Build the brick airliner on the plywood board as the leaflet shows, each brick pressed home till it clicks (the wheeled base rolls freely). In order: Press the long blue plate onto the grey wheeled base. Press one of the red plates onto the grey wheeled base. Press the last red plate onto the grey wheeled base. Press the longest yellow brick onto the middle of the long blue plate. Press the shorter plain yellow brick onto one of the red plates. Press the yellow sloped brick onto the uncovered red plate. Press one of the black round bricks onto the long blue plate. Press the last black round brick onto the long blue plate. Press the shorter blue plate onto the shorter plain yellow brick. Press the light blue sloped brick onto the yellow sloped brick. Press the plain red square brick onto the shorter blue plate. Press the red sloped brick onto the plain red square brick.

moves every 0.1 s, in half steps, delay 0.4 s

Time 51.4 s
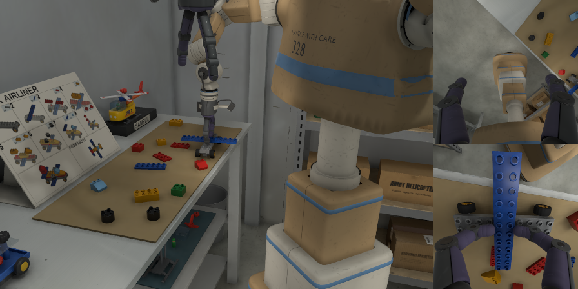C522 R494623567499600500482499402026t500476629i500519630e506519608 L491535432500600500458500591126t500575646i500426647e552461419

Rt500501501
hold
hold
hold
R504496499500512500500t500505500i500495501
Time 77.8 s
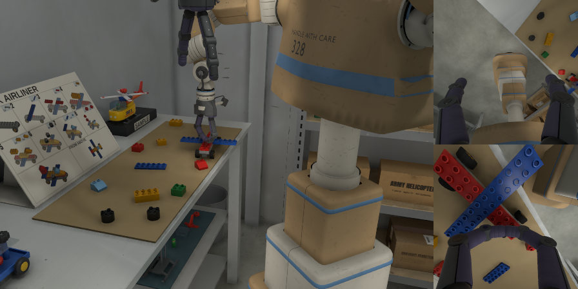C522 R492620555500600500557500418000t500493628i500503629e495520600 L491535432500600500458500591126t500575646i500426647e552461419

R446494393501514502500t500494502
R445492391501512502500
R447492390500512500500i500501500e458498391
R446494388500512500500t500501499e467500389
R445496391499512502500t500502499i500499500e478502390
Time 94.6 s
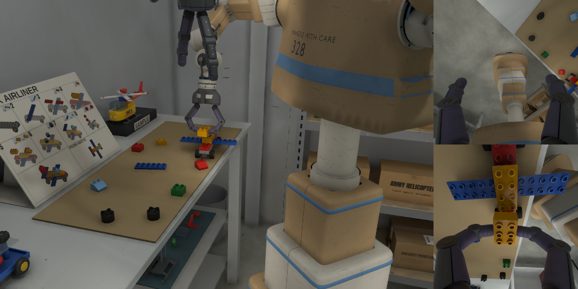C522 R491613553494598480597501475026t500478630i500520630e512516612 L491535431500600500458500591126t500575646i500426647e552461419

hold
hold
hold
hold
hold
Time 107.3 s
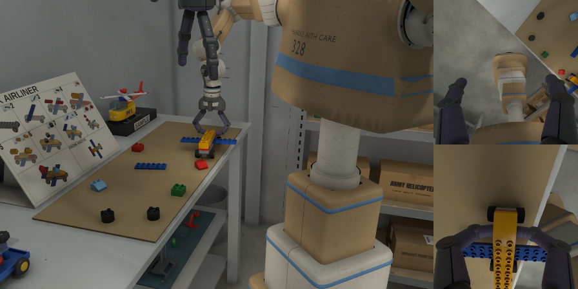C522 R496623579499600501598501482025t500477629i500519629e516515613 L491535432500600500458500591126t500575646i500426647e552461419

R502454499t500494500
R502446499i500505501
R504452499
R502466499
R502480499t500501500
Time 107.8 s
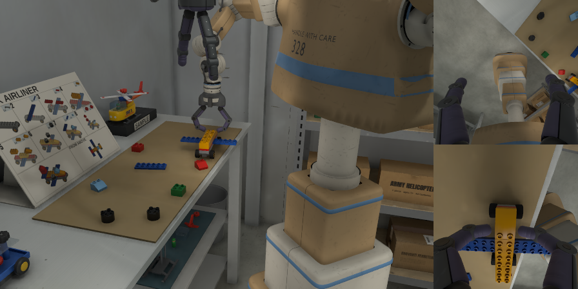C522 R496618579499600501598501482042t500469630i500528630e518514614 L491535432500600500458500591126t500575646i500426647e552461419

hold
hold
R504496499 B501501500
R504496499 B506506500
B515515500
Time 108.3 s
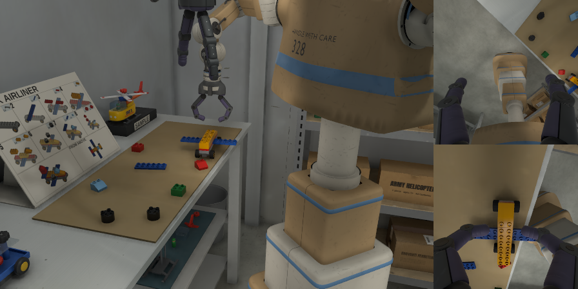C522 R496610579499600501598501482046t500468630i500531631e522511616 L491535432500600500458500591126t500575646i500426647e552461419

B525526500
B533535500
B539540500
B541542499
B540541499
B535536500
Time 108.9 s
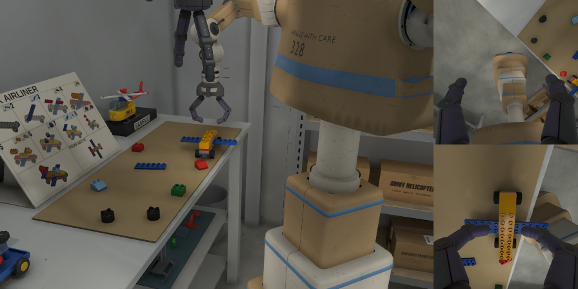C522 R494610572499600501598501482046t500469630i500531631e519511608 L489534425500600499458501591126t500575646i500426647e549461411

B526527500
B516517500
hold
hold
hold
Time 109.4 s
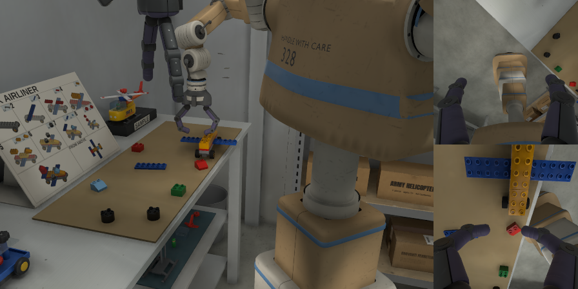C522 R484609544499600501598501482046t500469630i500531631e511511581 L478535396500600500458500591126t500575646i500426647e540461384

hold
hold
hold
hold
hold
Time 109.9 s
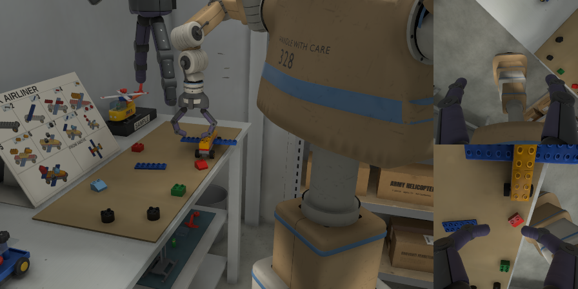C522 R483610539499600501598501482046t500469630i500531631e509511576 L477534392500600500458500591126t500575646i500426647e538461379

hold
hold
R493500483500506500500
R482502464500514500500
R467506441500520500500
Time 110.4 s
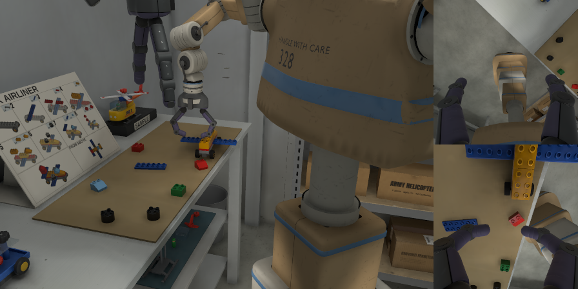C522 R483610539499600501598501482046t500469630i500531631e509511576 L477535391500600500458500591126t500575646i500426647e538461379

R455508419500522500500
R449512406500520500500
R443512398500520500500
R442512394500522500500
R439512390498522501500
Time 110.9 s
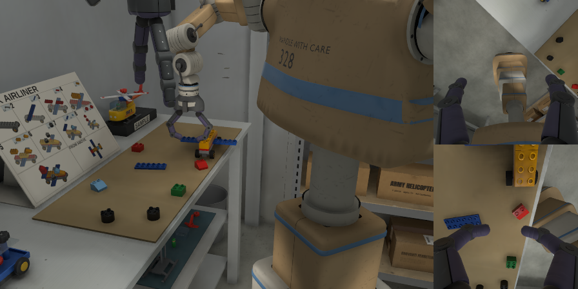C522 R479611532499600501596501473046t500469630i500531631e500514572 L477535391500600500458500591126t500575646i500426647e538461379

R442512396498520501500e425516400
R442514394500520500500e432508394
R440512394501520502500e443508391
R442512394499520502500e456510392
R441512392499520502500
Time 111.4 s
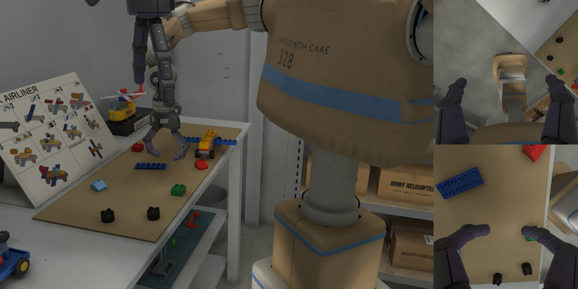C522 R463615505500600501589500455046t500469630i500531631e474523551 L477535391500600500458500591126t500575646i500426647e538461379

R442512396499520502500
R446512403499522502500
R454510417499522502500
R466506437499520502500
R476502457501516502500
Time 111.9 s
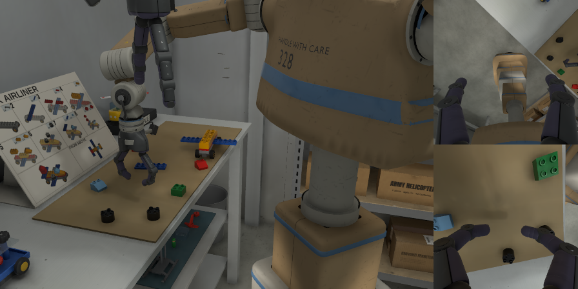C522 R447619477501600501580500440046t500469630i500531631e460526522 L477535391500600500458500591126t500575646i500426647e538461379

R488500478501510502500
hold
hold
hold
R504514499
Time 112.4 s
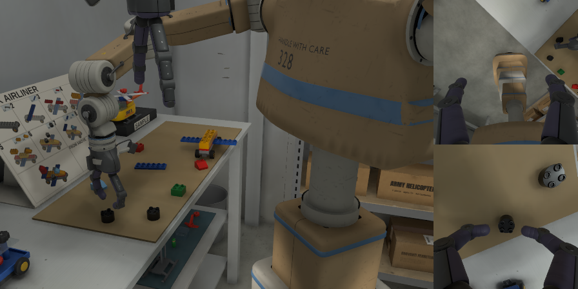C522 R436622458501600500567500426046t500469630i500531631e459529499 L477535391500600500458500591126t500575646i500426647e538461379

R501532498
R501538498
R502534499
R504520501498500501500
hold
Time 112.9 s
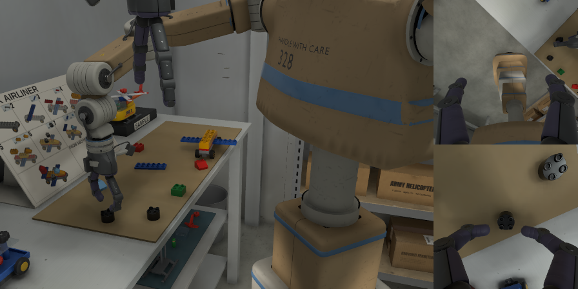C522 R435624457500600500566500425046t500469630i500531631e459530498 L477535391500600500458500591126t500575646i500426647e538461379

hold
R504496499
Rt500507501i500495500
hold
Rt500506500i500495500
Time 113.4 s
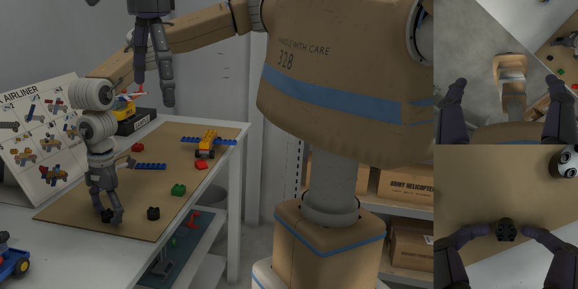C522 R435631456500600500566500425046t500469630i500531631e461534495 L477535391500600500458500591126t500575646i500426647e538461379

Rt500503500i500495500
Rt500502500i500495500
Rt500502500i500495500
Rt500502500i500495500
Rt500501498i500495497
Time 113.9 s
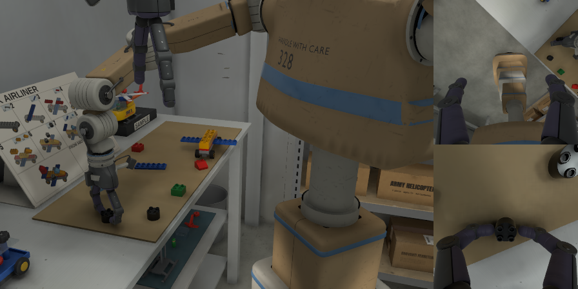C522 R435631456500600500566500425034t500475630i500526631e461534495 L477535391500600500458500591126t500575646i500426647e538461379

Rt500508495i500485492
Rt500515491i500476485
R504494501t500516491i500476485
R508480508500504500500t500517491i500475485
R512464522500510500500
R526458551502518499500
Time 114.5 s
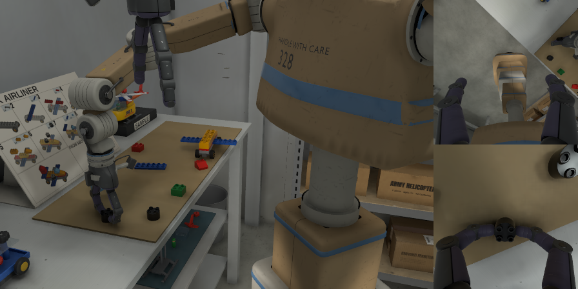C522 R435631456500600500566500425027t500477629i500520630e461534495 L477535391500600500458500591126t500575646i500426647e538461379

R540458578502524499500
R548464599500526500500
R553470610499526498500e515478616
R557474615501526498500e522464610
R556476613501524498500
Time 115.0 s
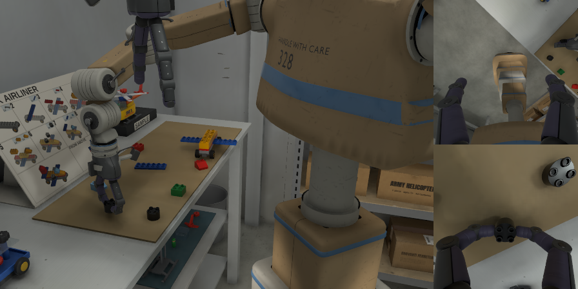C522 R438626462500600500561500421026t500478629i500520629e459532504 L477535391500600500458500591126t500575646i500426647e538461379

R557478615501524498500
R557482615501522498500
R557482617501522498500
R557482615501522498500
R557484615501522498500
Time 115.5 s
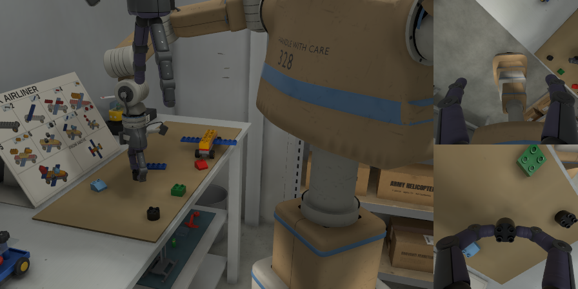C522 R450618490500600500541500409026t500478629i500520629e464525535 L477535391500600500458500591126t500575646i500426647e538461379

R556486613501522498500
R556486613500522500500
R557488615500524500500
R557490617501526498500
R555490616501526498500
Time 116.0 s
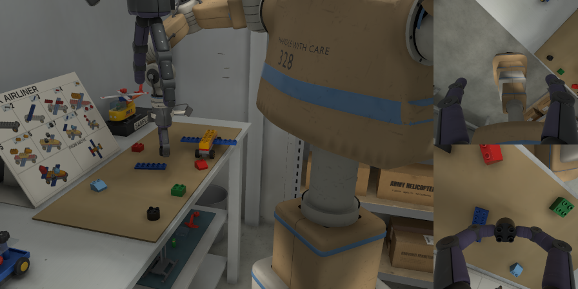C522 R464614521501600500521500402026t500478629i500520629e484519562 L477535391500600500458500591126t500575646i500426647e538461379

R550494607502526499500
R546498593502526499500
R533506568502522499500
R522512544500518500500e519500503
R512510520e509510502
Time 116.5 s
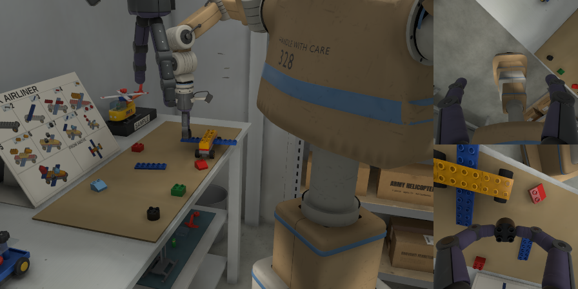C522 R478612551502600500499500400026t500478629i500520629e512510576 L477535391500600500458500591126t500575646i500426647e538461379

R505506505e502506501
hold
R501500498
hold
hold
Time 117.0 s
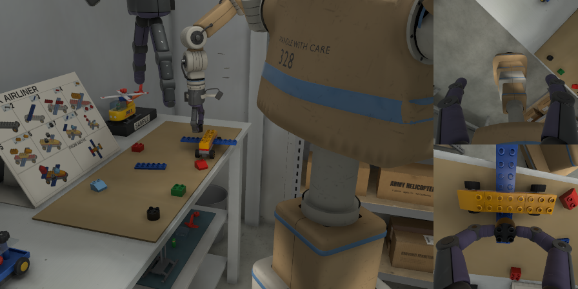C522 R485614568503600500482500402026t500478629i500520629e522507578 L477535391500600500458500591126t500575646i500426647e538461379

hold
R504506499501502502500
R506514500501502504500
R506518500
R506516498
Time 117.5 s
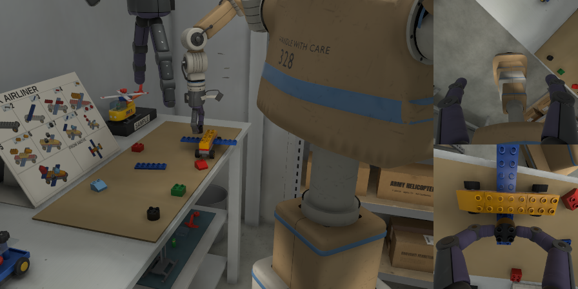C522 R485615568502600500482501402026t500478629i500520629e522507578 L477535391500600500458500591126t500575646i500426647e538461379

R506512498501500502500
R504508499
R504504499
R502504499
R502504499
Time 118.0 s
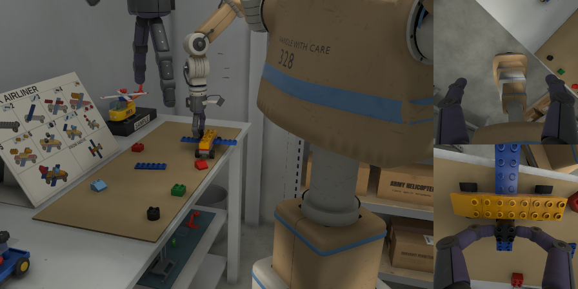C522 R486620568501600500481501402026t500478629i500520629e521508578 L477535391500600500458500591126t500575646i500426647e538461379

R502506499
hold
hold
hold
R503504497
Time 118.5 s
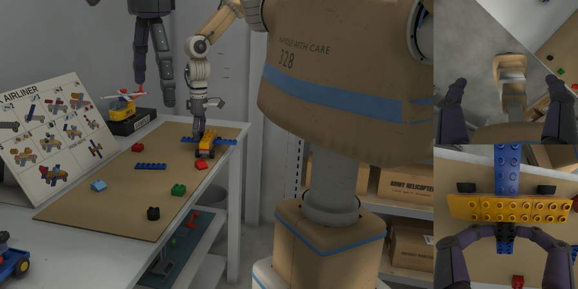C522 R486621568500600501481501402026t500478629i500520629e520509578 L477535391500600500458500591126t500575646i500426647e538461379

R503506497
hold
hold
hold
R502508499
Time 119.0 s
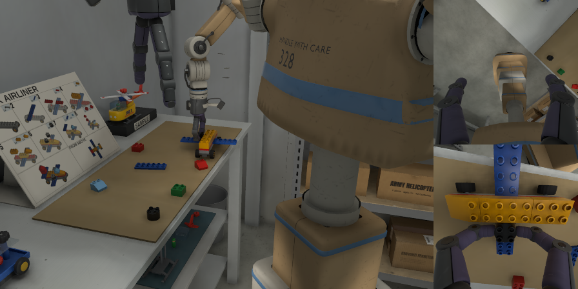C522 R486622568500600501481501402026t500478629i500520629e519509578 L477535391500600500458500591126t500575646i500426647e538461379

R502510499
R504510499
hold
hold
hold
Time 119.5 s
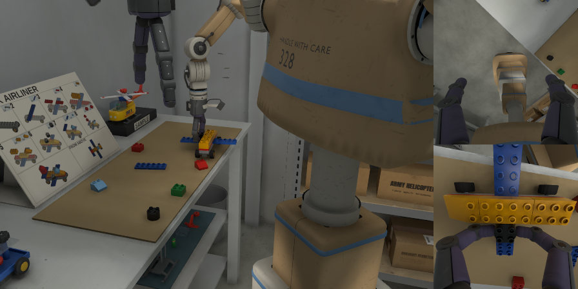C522 R486622568500600501481501402026t500478628i500521629e519509578 L477535391500600500458500591126t500575646i500426647e538461379

hold
hold
hold
hold
hold
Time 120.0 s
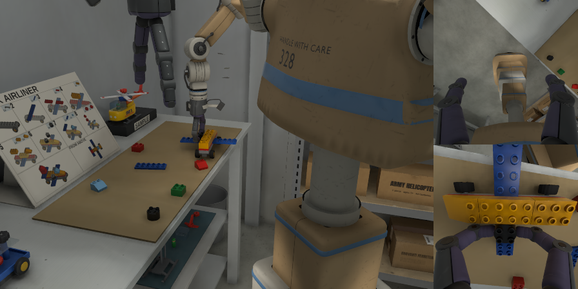C522 R486623568500600501481501402026t500478628i500521628e519510578 L477535391500600500458500591126t500575646i500426647e537461379

hold
R504500499t500510496i500483493
R504496499t500502499i500496499
R504492499t500498500i500501500
R503486497t500496500i500504500
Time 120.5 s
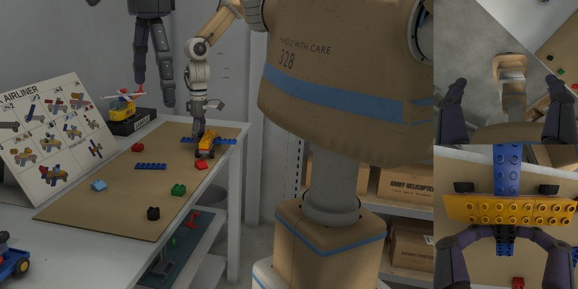C522 R486623568500600501481501402026t500478628i500521628e519510578 L477535391500600500458500591126t500575646i500426647e537461379

R502472491t500493500i500508500
R499460480t500491501i500510501
R492458448t500495501i500507501
R482464414
R476478388500498500500
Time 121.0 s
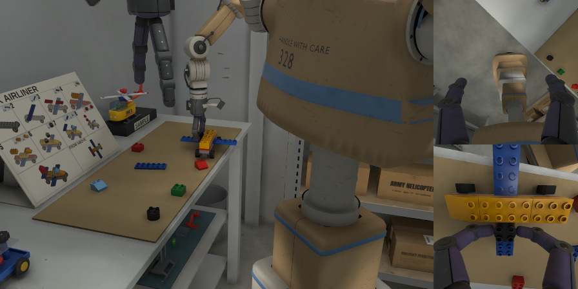C522 R486621568500600501481501402032t500474629i500523629e520509578 L477535391500600500458500591126t500575646i500426647e538461379

R475490378
R473498371
R473502373
R473506373
R475508370498498501500e380542419
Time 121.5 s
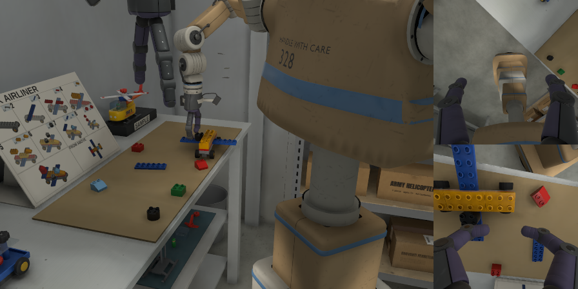C522 R481613548500600501482501402046t500468629i500531630e515509577 L477535391500600500458500591126t500575646i500426647e538461379

R475508372e387532405
R474508374e398528393
R473510373e412530383
R475512372e426522375
R475514372500498500500e439514368
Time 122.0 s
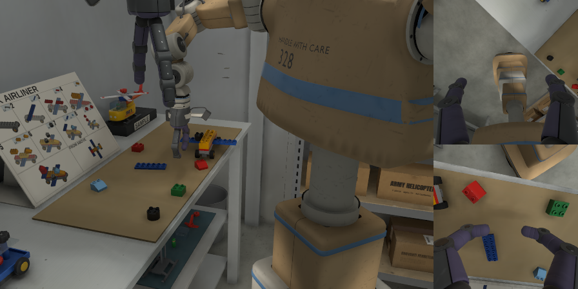C522 R474615514500600500483500401046t500468629i500531630e485520563 L477535391500600500458500591126t500575646i500426647e538461379

R476514374e454510372
R477512378
R479510394
R485508417498498501500
R491506444
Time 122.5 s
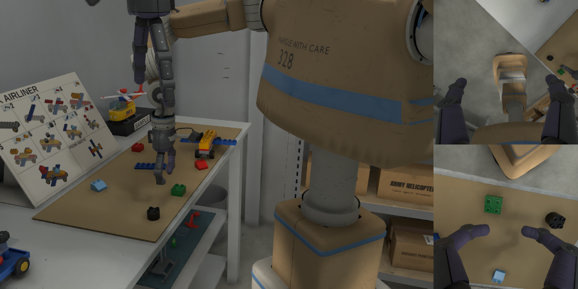C522 R467619481500600501484501401046t500468629i500531630e463526531 L477535391500600500458500591126t500575646i500426647e538461379

R496502472
hold
hold
hold
R502514501
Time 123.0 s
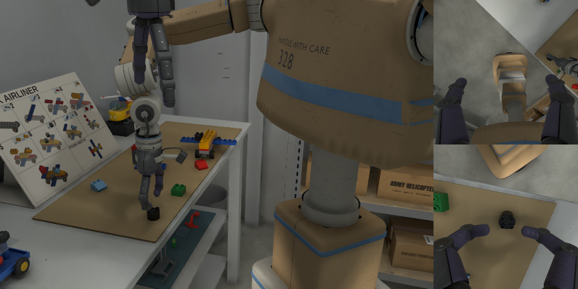C522 R462622459501600501484501401046t500468629i500531630e459529506 L477535391500600500458500591126t500575646i500426647e538461379

R502532501499500502500
R502540501
R502536501
R502520501
hold
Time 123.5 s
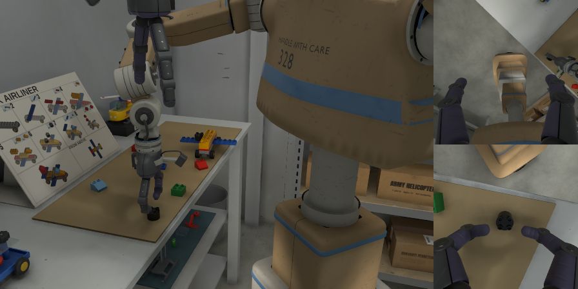C522 R462625459500600500484500401046t500468629i500531630e459530505 L477535391500600500458500591126t500575646i500426647e538461379

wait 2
Rt500504501i500496501
hold
Rt500507500i500495500
Ri500495500
Rt500504500i500495500
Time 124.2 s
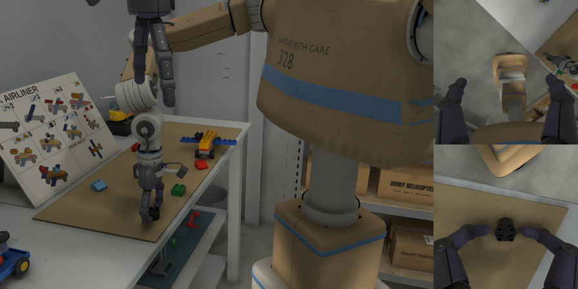C522 R462631459499600500485499401046t500468629i500531630e460535505 L477535391500600500458500591126t500575646i500426647e538461379

Rt500502500i500495500
Rt500502500i500495500
Rt500499500i500499500
Rt500504497i500490495
Rt500511494i500481489
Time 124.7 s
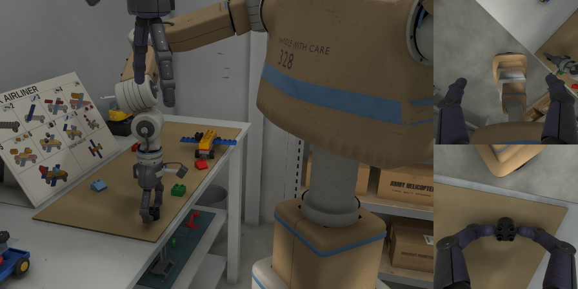C522 R462631459499600500484499401032t500476630i500524631e460535505 L477535391500600500458500591126t500575646i500426647e538461379

Rt500517491i500475484
Rt500516492i500477486
R505488503t500517492i500475486
R508472512
R516458537t500517491i500474485
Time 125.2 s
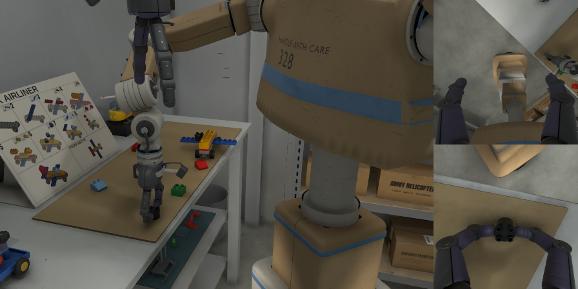C522 R462631459499600500484499401026t500477629i500520629e460535505 L477535391500600500458500591126t500575646i500426647e538461379

R530456571
R540458599499502498500e508470595
R545466612
R549472619
R552474623501500498500
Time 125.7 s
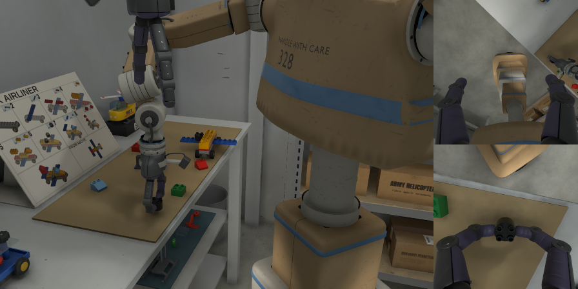C522 R464625465499600499485499401026t500478629i500520630e460532509 L477535391500600500458500591126t500575646i500426647e538461379

R552478623
R550480621501500498500
R549480619
R550482621501502498500
R550484621
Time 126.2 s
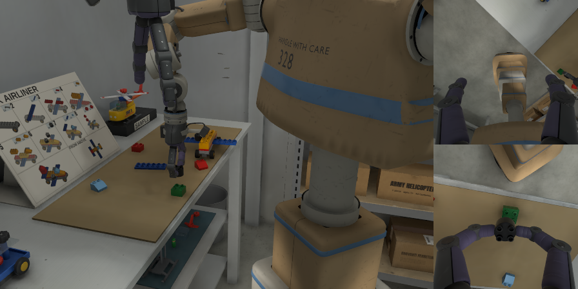C522 R476617495500600499484499401026t500478629i500520630e466526539 L477535391500600500458500591126t500575646i500426647e538461379

R549484625
R550486621e652454556
R551488625e653462535
R549492619500502500500
R546494614
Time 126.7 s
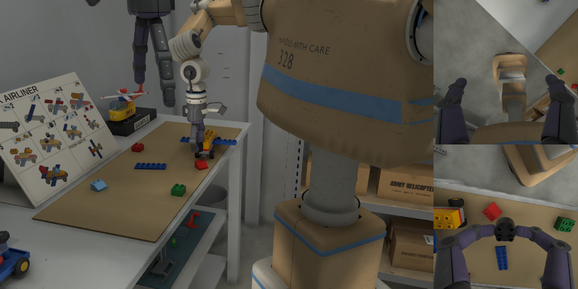C522 R488613527501600499483499401026t500478629i500520630e496517570 L477535391500600500458500591126t500575646i500426647e538461379

R537500589501500498500
R525510562
R513512534
R508508512
R504504501
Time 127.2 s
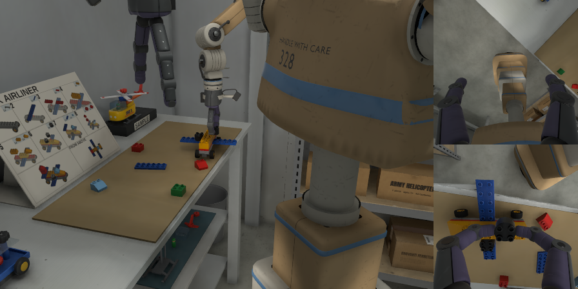C522 R499612559502600499482499402026t500478629i500520630e532506578 L477535391500600500458500591126t500575646i500426647e538461379

R504502499
hold
hold
hold
hold
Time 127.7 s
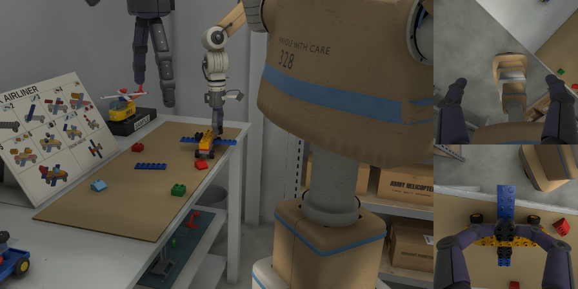C522 R502615565503600499482500402026t500478629i500520630e536505578 L477535391500600500458500591126t500575646i500426647e538461379

R501506498501500504500
R501514498502500506500
R501518498e501518502
R499516498
R499512498
R500508500
R502504499
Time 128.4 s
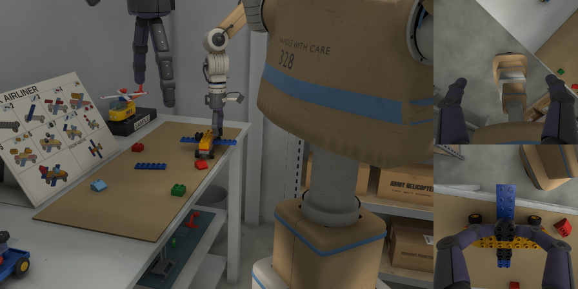C522 R502617565501600500482500402026t500478629i500520630e536506578 L477535391500600500458500591126t500575646i500426647e538461379

R502504499
R502506499
R504508499
R504512499
R502514499
